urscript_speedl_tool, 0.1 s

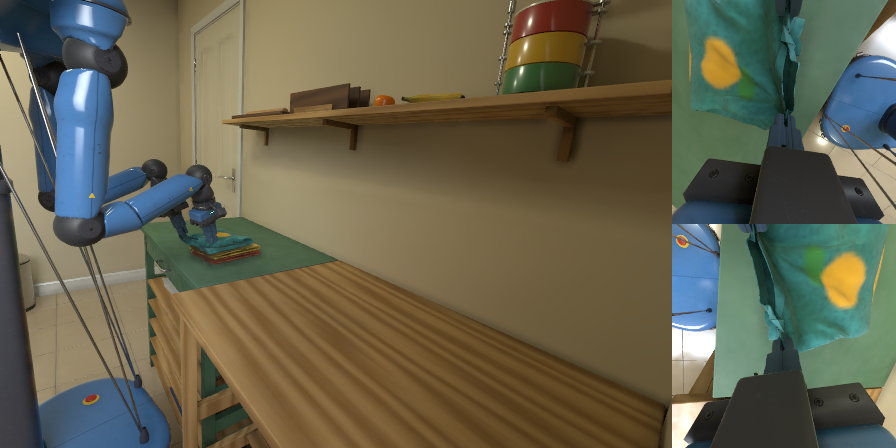R -398 301 1025, 5 95 32, 42 -31 85, 3. L -524 298 1085, 32 94 15, -54 31 -79, 3. Base. Camera 397, 2 21 98, 100 -8 0

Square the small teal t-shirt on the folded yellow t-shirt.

speedl(in_tool([0.001, -0.016, 0.009, 0.00, 0.00, 0.00]), a=5) # right
rq_move(251) # right
speedl(in_tool([0.000, 0.003, 0.013, 0.00, 0.00, 0.00]), a=5) # left
rq_move(248) # left
set_base([0.000, 0.000, 0.00])
